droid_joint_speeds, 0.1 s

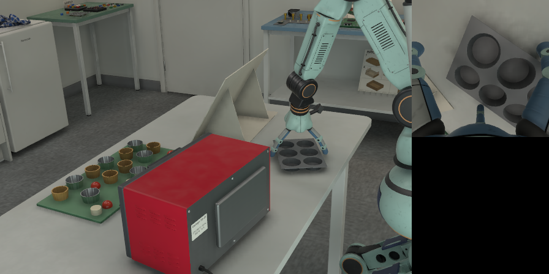R joints 4 14 136 -60 17 -64, 342 -91 778, 15 -28 -95, -46 83 -32, 142, tips 0 -101 134, 88 51 134, -87 51 134. Torso joints 162. Base. Camera -191 1466 1520, 45 -80 -40, -88 -47 -5

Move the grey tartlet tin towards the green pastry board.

[0.00, 0.02, 0.00, -0.05, -0.01, 0.06, 0.00, 0.000, 0.000, 0.000, 0.000, 0.000, 0.000, 0.000, 0.000, 0.000, 0.000, 0.000, 0.000, 0.00]
